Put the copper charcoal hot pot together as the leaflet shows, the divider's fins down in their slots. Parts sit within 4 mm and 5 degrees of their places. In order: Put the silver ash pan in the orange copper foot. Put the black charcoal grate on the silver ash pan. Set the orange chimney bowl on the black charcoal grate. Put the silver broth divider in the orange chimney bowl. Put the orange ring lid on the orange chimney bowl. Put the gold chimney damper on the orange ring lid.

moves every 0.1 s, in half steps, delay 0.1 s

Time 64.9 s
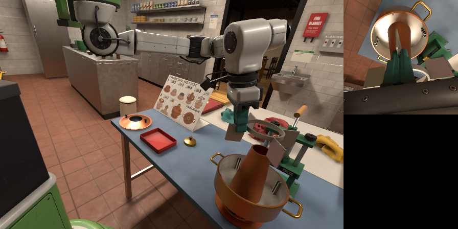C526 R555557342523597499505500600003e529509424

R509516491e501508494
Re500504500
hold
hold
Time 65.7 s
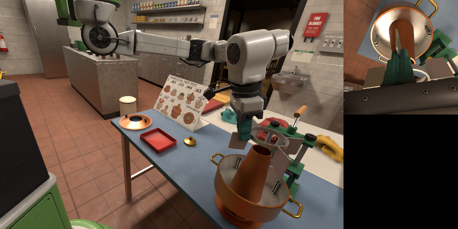C526 R556563341525597499505500600003e529512423

R500574500e496538500
R499586502501502498500e495538502
R498584499
R498576499499500497500
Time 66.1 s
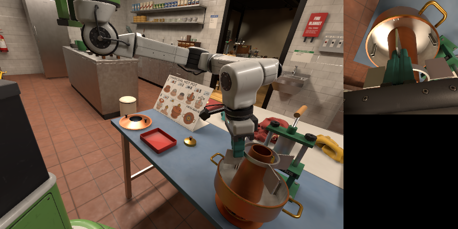C526 R556580341525597499506500600003e527521423

R500566500
R500558500
R500552500e495522497
R500548500
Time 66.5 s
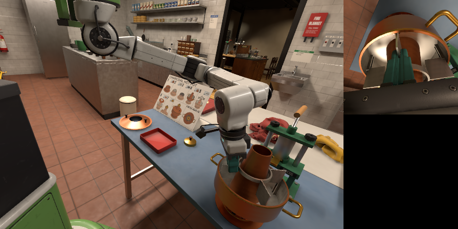C526 R556593341525597499506500600003e526529423

R500546500
R498538499
R500526500
R500512500
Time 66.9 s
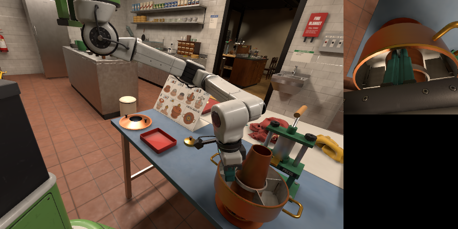C526 R556602341525597499506500600003e525533422

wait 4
R500500500
hold
hold
R500502500500500500515
hold
hold
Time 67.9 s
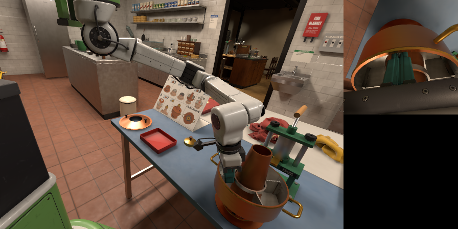C526 R556602341525597499506500600003e524534422

hold
hold
hold
hold
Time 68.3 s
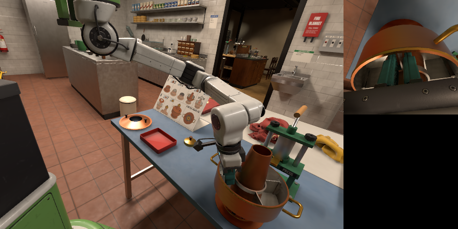C526 R556603341525597499506500600018e524534422

hold
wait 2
R496480500501500498512
R488460503
R480448515e505468522
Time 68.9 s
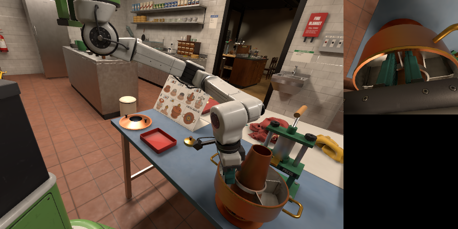C526 R555599341526597499506500600018e525532423

R475446530
R465442559
R454440582
R450438600499494502500e466470603
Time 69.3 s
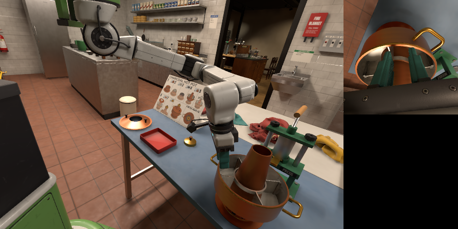C526 R548587353526597499506500600030e523526435

R447438606498484504500e458472602
R446440609495466506500e449474602
R444442608493452510500
R443446610490444511500
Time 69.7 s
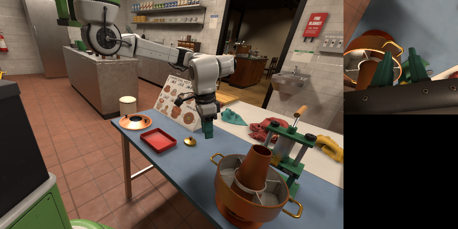C526 R537574375522597500484504599030e513521457

R445446611489440510500
R444450613489438510500e406496595
R442456612488438507500e393476595
R439462613487440505500e372464596
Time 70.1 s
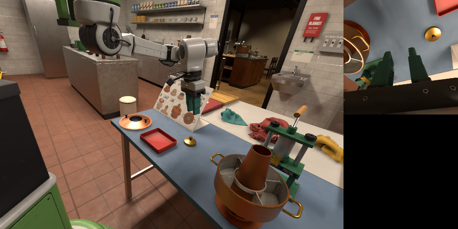C526 R525564398517599500444510582030e493519477

R435470613487440505500e357480587
R431480611485440504500e338506571
R429490610487440500500e319520558
R425502606489448499500
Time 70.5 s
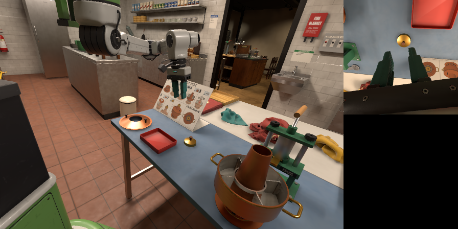C526 R513560419516599496418515555030e469517490

R420516602491458500500
R418530598494474499500
R414540592
R411550584e314532444
